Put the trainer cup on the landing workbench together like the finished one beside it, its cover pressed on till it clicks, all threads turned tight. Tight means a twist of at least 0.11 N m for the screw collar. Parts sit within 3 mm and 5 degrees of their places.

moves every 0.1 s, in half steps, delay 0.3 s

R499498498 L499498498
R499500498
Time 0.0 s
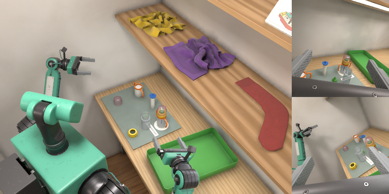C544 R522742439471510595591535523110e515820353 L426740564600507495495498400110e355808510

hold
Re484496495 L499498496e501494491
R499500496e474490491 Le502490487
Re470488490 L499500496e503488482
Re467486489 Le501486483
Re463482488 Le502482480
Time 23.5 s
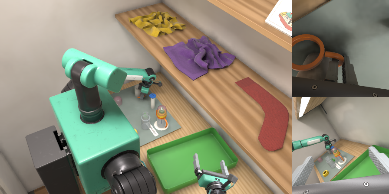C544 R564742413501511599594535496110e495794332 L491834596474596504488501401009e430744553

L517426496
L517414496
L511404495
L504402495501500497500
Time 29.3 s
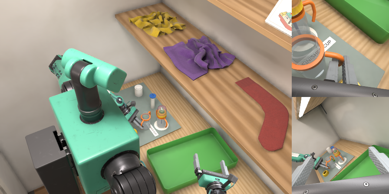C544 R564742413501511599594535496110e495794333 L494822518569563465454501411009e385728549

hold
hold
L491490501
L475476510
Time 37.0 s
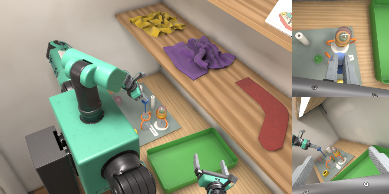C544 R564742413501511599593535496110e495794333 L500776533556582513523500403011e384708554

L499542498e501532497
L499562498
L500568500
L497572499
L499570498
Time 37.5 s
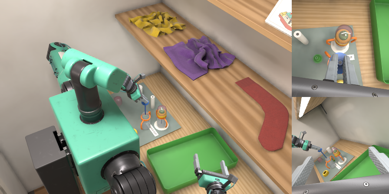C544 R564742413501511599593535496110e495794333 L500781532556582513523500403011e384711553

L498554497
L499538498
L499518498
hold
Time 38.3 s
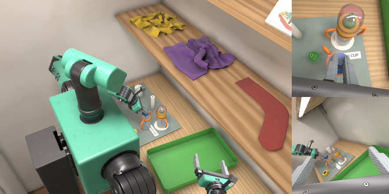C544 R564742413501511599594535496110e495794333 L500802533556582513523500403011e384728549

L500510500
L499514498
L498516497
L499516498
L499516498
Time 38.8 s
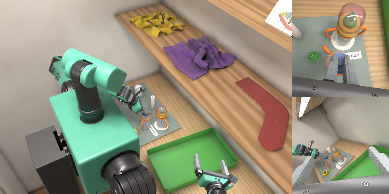C544 R564742413501511599593535496110e495794333 L501803533556582513523499403011e385728549

L498524497
hold
L497522499
L497512499
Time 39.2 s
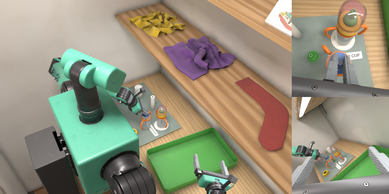C544 R564742413501510599594535496110e495794333 L501805533557581513523500403011e384730548

L499500498
L499496498
hold
hold
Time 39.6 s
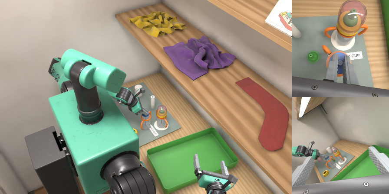C544 R564742413501511599593535496110e495794333 L501805533557581513523500403011e384730548

hold
hold
hold
L499498498500500500519
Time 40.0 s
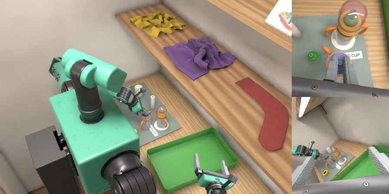C544 R564742413501511599593535496110e495794333 L501805533556582513523500403011e385730548

hold
hold
hold
L499486498
L498464501500502500500
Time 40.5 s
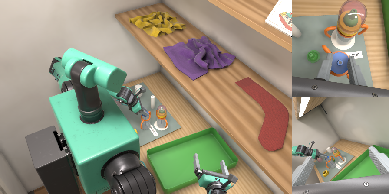C544 R564742413501511599594535496110e495794333 L501804533556582513523499403030e384730548

L498456516501508502500
L496468537499516503500
L495498557499522503503
L494528574501526504500
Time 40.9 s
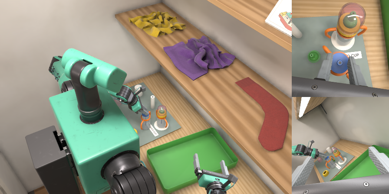C544 R564742413501511599594535496110e495794333 L500801533556582513523499403030e384727549

L492556571499526506504
L493576553499520503500
L495578528501512502500
L497564509501506502500
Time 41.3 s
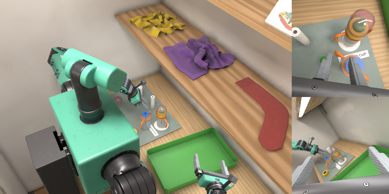C544 R564742413501511599593535496110e495794333 L500801545555584504508500400033e385717553

L498540501
L498518497
hold
hold
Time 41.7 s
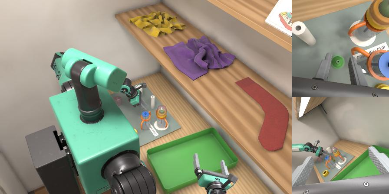C544 R564742413501511599594535496110e495794333 L499816553554584498497500400034e388725551

hold
L503520498
L506542498
L503548498
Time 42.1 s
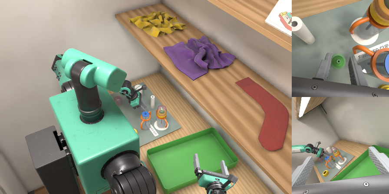C544 R564742413501511599594535496110e495794333 L499819553553585498497500400034e388727551

L502536499
L499520498
hold
L498498497
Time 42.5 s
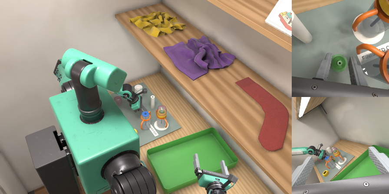C544 R564742413501511599593535496110e495794333 L500827553553585498497500400034e389733549

L499498496500500500478
hold
hold
hold
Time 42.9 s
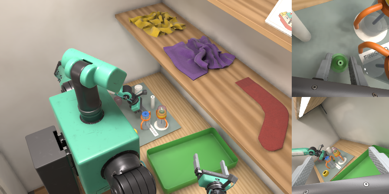C544 R564742413501511599594535496110e495794333 L500829553553585498497500400034e390735548

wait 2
L499470498500500500497
L499438496500500500497
L500410493502498499497
L501398487500496500497
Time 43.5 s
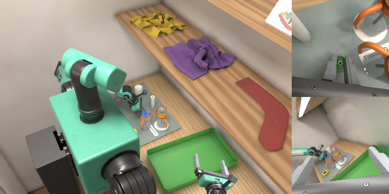C544 R564742413501511599594535496110e495794333 L500829553553585498497500400015e390735548

L500390478500494500497
L502390467500490500497
L503404447500482500497
L503420433500476500497
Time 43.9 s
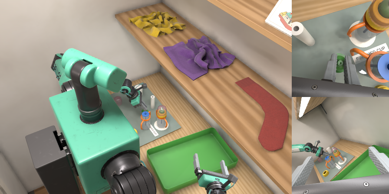C544 R564742413501511599594535496110e495794333 L500813552554584499499500400015e387724551

L502454431500476500497e504510499
L502484438500478500497e511540495
L502514457500484500497
L502532477500492500497
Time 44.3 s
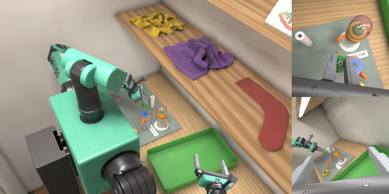C544 R564742413501511599593535496110e495794333 L500792542553585506511500401015e385713553

L499528491500498500497
L498510497500500500497
hold
hold
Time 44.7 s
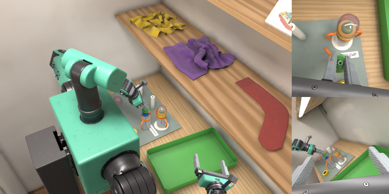C544 R564742413501511599593535496110e495794333 L501793533552585512523500403015e386722552

L499500498500500500497
L499504498500500500497
L499510498500500500497
L499516498500500500497
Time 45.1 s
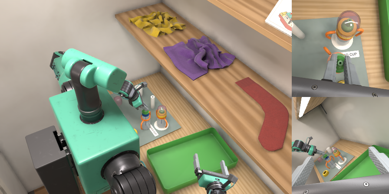C544 R564742413501511599594535496110e495794333 L501795533552585512523500403015e386723551

L499518498500500500497
L499516498500500500497
L498508497500500500497
L498502497500500500497
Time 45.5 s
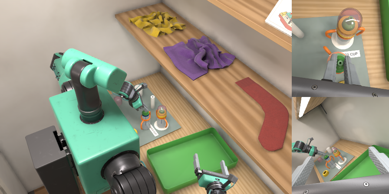C544 R564742413501511599593535496110e495794333 L501798533552585512523500403015e386724551

hold
L501498497500500500497
L501498497500500500493
L501498497502500499493
L501498497502500499493
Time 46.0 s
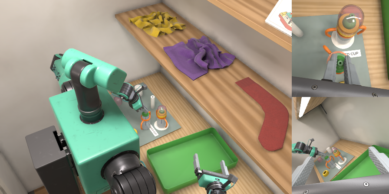C544 R564742413501511599594535496110e495794333 L500800533552585512523500403015e386726550

L501498497500500500500
L499498498500500500520
L499498498
hold
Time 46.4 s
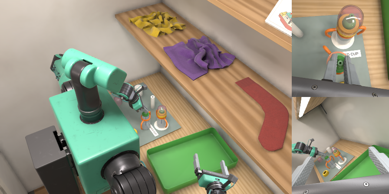C544 R564742413501511599593535496110e495794333 L501800533552585512523500403014e386726550

hold
L499494498
L498474497
L493456493498504504508
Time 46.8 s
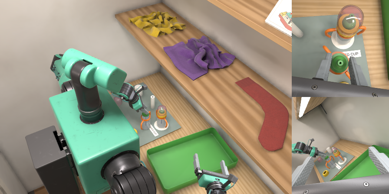C544 R564742413501511599594535496110e495794333 L501800533552585512523500403034e386726550

L483458485496510512500
L474472476496516519510
L468490471497520524500
L463504467496524527508
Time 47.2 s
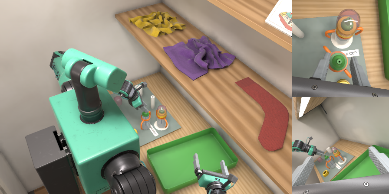C544 R564742413501511599594535496110e495794333 L500794532550586510521500402042e386722552

L460512466497524528500
L460518469500524529508
L460526469500524529500
L461536471502524528507
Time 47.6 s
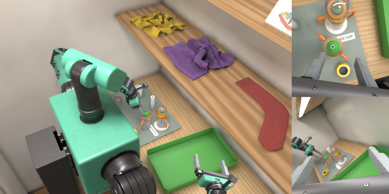C544 R564742413501511599593535496110e495794333 L493793526535594502506500400058e387719553

L459554472503522529500
L463572474504520527503
L472586480503516519500
L479592487505512514500
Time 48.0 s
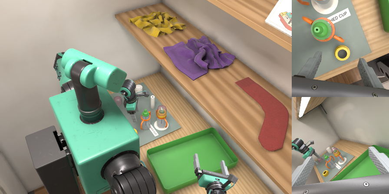C544 R564742413501511599593535496110e495794333 L484800521515599498488500401073e390725553

L487578492503506508500
L494554494
L498526497
L501508497500500500500
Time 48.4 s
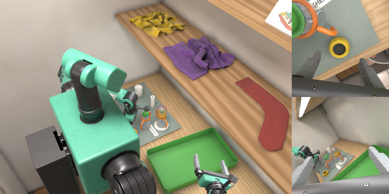C544 R564742413501511599593535496110e495794333 L479818517501600500477500403076e394738549

hold
hold
L498522504
L498546508
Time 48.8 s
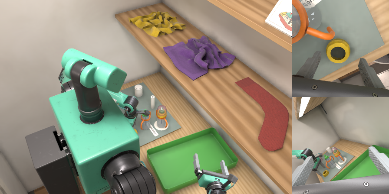C544 R564742413501511599594535496110e495794333 L479824517500600500477500403076e395742547

L499554506
L500544500
L499526498
hold
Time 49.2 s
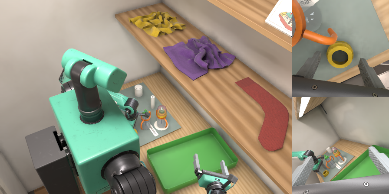C544 R564742413501511599593535496110e495794333 L479830518500600500477500403076e395744546

hold
L499498498500500500476
L499498498
hold
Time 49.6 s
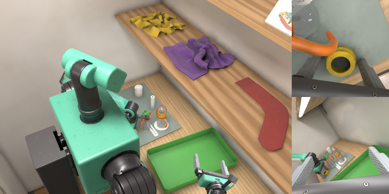C544 R564742413501511599594535496110e495794333 L479835518500600500477500403076e396747544

hold
hold
L499498498500500500493
L499498498500500500504
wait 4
R499498498
R497498507503498498500e501500497
R493500522508496494500e498498494
R488502539513496491500e496498491
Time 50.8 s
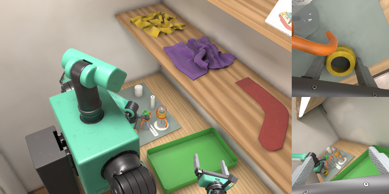C544 R564742413501511599593535496110e495794333 L479835518500600500477500403057e396747544

R484504554518494488500e495498486
R476508565523494487500e494496485
R470516573524498489500e491494480
R462526579524502489500e489494476
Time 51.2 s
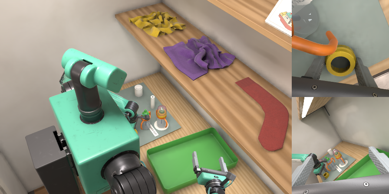C544 R563742418499505600595532499110e495793331 L479835518500600500477500403057e396747544

R456538578520506491500e489494476
R449552578517510493500e488492475
R443566570511514495500e488492475
R436576563504516495500e488490475
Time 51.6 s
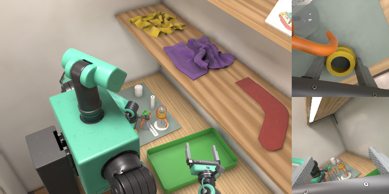C544 R557745434496489599597522506110e493792327 L479835518500600500477500403057e396747544

R433580550498516497500e490490475
R433580540493514497500e492490477
R437576528489512498500e494492480
R445564518489510498500e498494482
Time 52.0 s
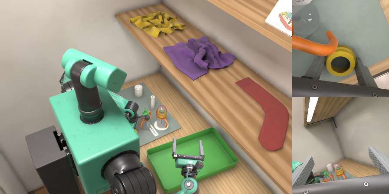C544 R546758450505480598598518499110e490791322 L479835518500600500477500403057e396747544

R456550510492508498500e500494486
R473528504494504499500e503496491
R489512498
hold
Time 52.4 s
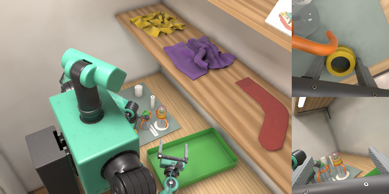C544 R533774458514485598598516488110e488789318 L479835518500600500477500403057e396747544

hold
R499498498
L499496498502500499492
L499476498
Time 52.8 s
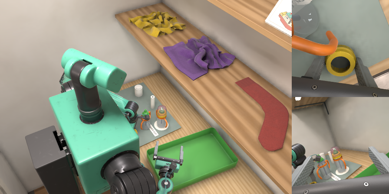C544 R530778458516488598598515486110e487789317 L479835518500600500477500403057e396747544

L501450497500500500500
L502422499500498500500
R499500498500500500497 L504400502500496500500
R491504511497500499500 L507390503500490500500
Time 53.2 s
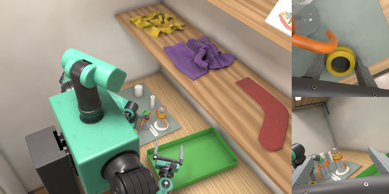C544 R530778459516488598598515486110e487789317 L479834518501600500477500403057e395746545

R480512531496502498494 L513388505500484500500
R474518547493502497500e617500515 L518408509498478501500
R470520552492502496500e657492522 L519428514498474501500
R473530550489502495495e626492540 L522442514500472500500
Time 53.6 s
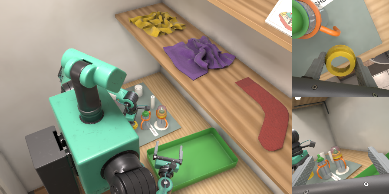C544 R529778460516488598598515486107e489789318 L480814519501600500480500402057e394737549

R462530562491502497500e574504566 L524452515500468500500
R452532576488502496494e543514585 L526462516500464500500
R452532579488502496500e523518591 L528476520500464500500
R453532580489502495494e507516592 L529484521500462500500
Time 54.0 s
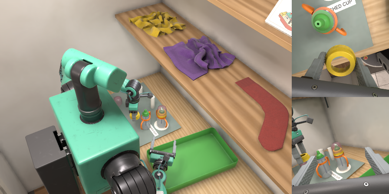C544 R523782471517493598598512484096e512789324 L484798522500600500499500400057e396733552

R455532579489502495500 L531490520501462502500
R452532579488504496495 L531494518503462501500
R452536579488504496500 L530498516502462499500
R455538576488502496495 L527504518502464499500
